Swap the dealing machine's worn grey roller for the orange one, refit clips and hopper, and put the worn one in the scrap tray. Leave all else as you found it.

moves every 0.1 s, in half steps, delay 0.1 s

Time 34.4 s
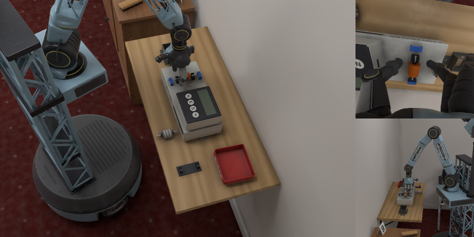C557 R509827516500600500467500594061t500457676i530622659m500541678r470622659e445662509

R470496489
R483502494i500503497r500503497
Ri500504496r500504496
hold
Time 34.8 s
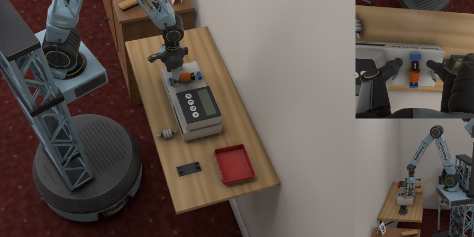C557 R503827514501600500471500596061t500456676i530621660m500541678r470621660e439660509

hold
Ri500505496r500505496
hold
Ri500502498r500503498
hold
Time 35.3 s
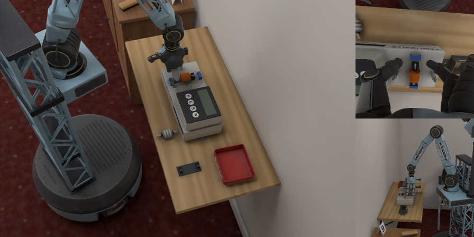C557 R503827514500600500471500596061t500456676i530625657m500541678r470625657e440660509

hold
R497522501t500504500m500496500
R497542501t500507500m500493500
R499540502t500510500m500490500
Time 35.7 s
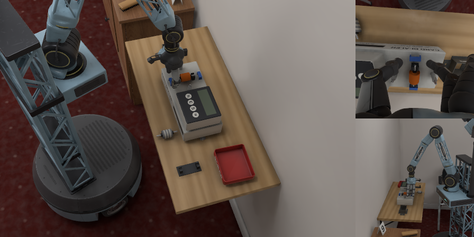C557 R503831514500600500471500596056t500459676i530625657m500538678r470624658e444662509

R499522502t500512500m500489500r500501499
R500508500t500512500m500489500
Rt500502499m500498499
Rt500510497i500497503m500486496r500499500
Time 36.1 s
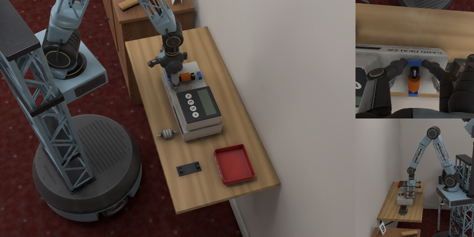C557 R503834514500600500471500596033t500470676i530625657m500527678r470623658e447663509

Rt500521493i500493506m500470488r500497503
R499496502t500531487i500493506m500456478r500494505
R500488500t500532486i500492506m500455476r500493505
R502474501i500492506r500492506
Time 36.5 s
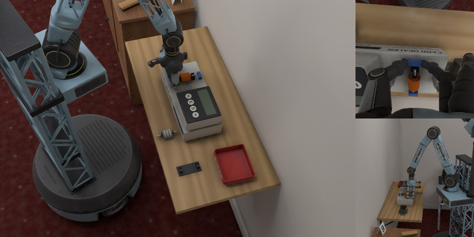C557 R503834514500600500471500596027t500473675i530618663m500524677r470617663e447663509

R507464503i500492506r500492506
R521464508500502500500i500492505r500492505
R533472510i500492505r500495503
R531488509
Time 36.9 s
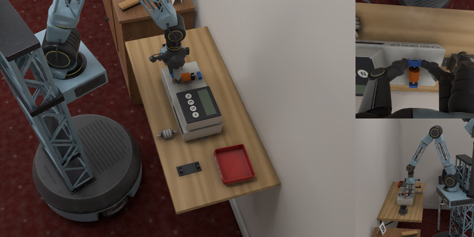C557 R506827515500600500472500596027t500474675i530608670m500524677r470607671e442661509

R519502505i500493504r500496502
R509504504
Rr500495503
R500500500i500497501r500495502
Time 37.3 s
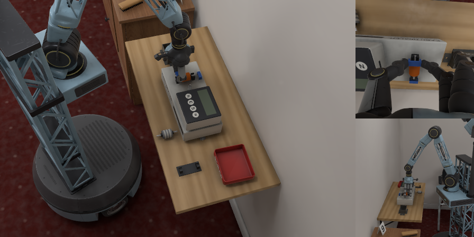C557 R510826517500600500472500596027t500474675i530601674m500524677r470603673e444661509

hold
Ri500497501r500497501
Ri500496501r500496502
hold
hold
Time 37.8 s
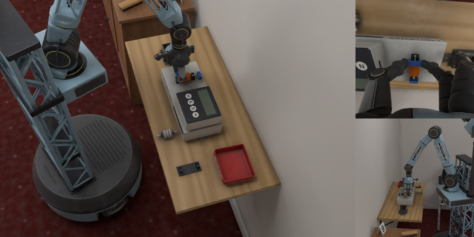C557 R510826517500600500472500596027t500474675i530596676m500524677r470597675e444661509

R498504499500502504500
R497510501500502506500
R499516502
R500520500499500502500
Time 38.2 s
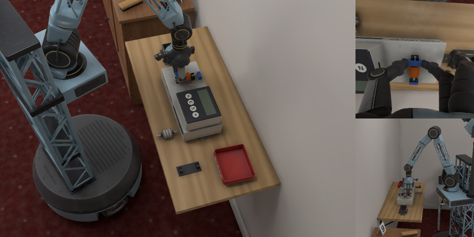C557 R510827517498600500473499596027t500474675i530594676m500524677r470595676e445662509

R500524500
R502526501
R500526500
R498530499
